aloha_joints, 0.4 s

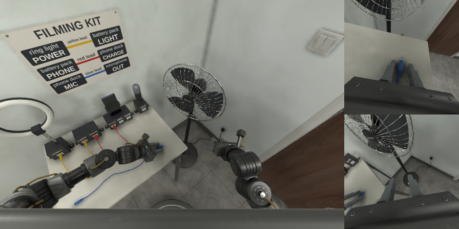R joints -10 23 -30 134 26 -67 -164, 432 -217 139, 75 11 -66, 1 -99 -15, 34. L joints 16 32 -54 101 -21 -27 -144, 454 72 16, 46 -62 -64, -81 -59 0, 34. Torso joints 902. Base. Head 0 52. Camera 125 0 740, 61 0 -79, 0 -100 0
[0.278, 0.558, -0.951, 1.759, -0.368, -0.480, -2.518, 0.30, -0.183, 0.409, -0.526, 2.334, 0.454, -1.173, -2.862, 0.30, 0.902, 0.000, 0.000, 0.000, 0.001, 0.913]

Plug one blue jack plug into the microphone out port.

[0.280, 0.554, -0.952, 1.751, -0.367, -0.476, -2.519, 0.00, -0.183, 0.410, -0.526, 2.333, 0.453, -1.172, -2.860, 0.30, 0.902, 0.000, 0.000, 0.000, 0.000, 0.912]
